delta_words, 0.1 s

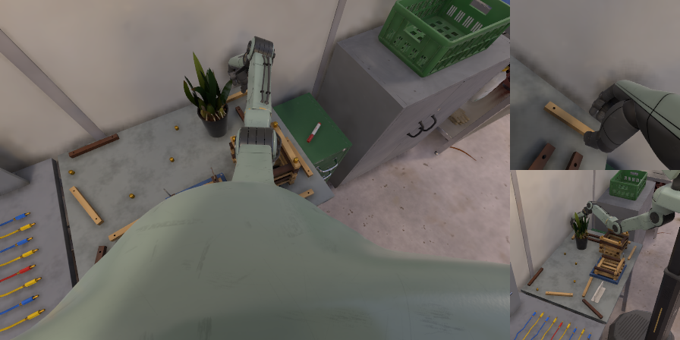R -62 721 744, 0 100 0, -50 0 87, 36, tips 19 28 148, 31 84 150, 8 84 150, -14 49 80. Base. Camera 779, 0 90 44, 100 0 0

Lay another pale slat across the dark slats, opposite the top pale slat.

R left 2 down 23 near 2 tipaway 0 open 1t500500500i500500500m500500500r500500500
